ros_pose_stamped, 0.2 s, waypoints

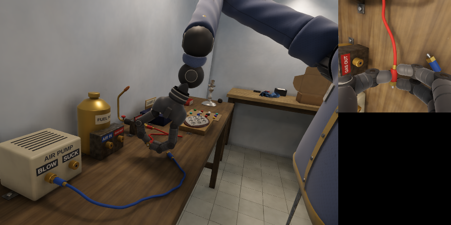R 598 -8 844, 38 17 -91, -90 -16 -41, 6, tips 0 -16 157, 15 13 159, -15 13 159. Base. Camera 314 531 1136, 37 -89 -28, -91 -41 9
pose: {position: {x: 0.5977, y: -0.0085, z: 0.8440}, orientation: {x: -0.757, y: 0.618, z: -0.097, w: 0.189}}
gripper: {position: 0.0062}
thumb: {thumb_x: 0.0000, thumb_y: -0.0161, thumb_z: 0.1573}
index: {index_x: 0.0152, index_y: 0.0126, index_z: 0.1593}
middle: {middle_x: -0.0152, middle_y: 0.0126, middle_z: 0.1593}
base: {forward: 0.0000, left: 0.0000, turn_left: 0.000}

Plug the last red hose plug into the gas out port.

pose: {position: {x: 0.6013, y: -0.0071, z: 0.8502}, orientation: {x: -0.663, y: 0.706, z: -0.086, w: 0.234}}
gripper: {position: 0.0000}
thumb: {thumb_x: 0.0000, thumb_y: 0.0063, thumb_z: 0.1421}
index: {index_x: 0.0152, index_y: -0.0069, index_z: 0.1479}
middle: {middle_x: -0.0152, middle_y: -0.0069, middle_z: 0.1480}
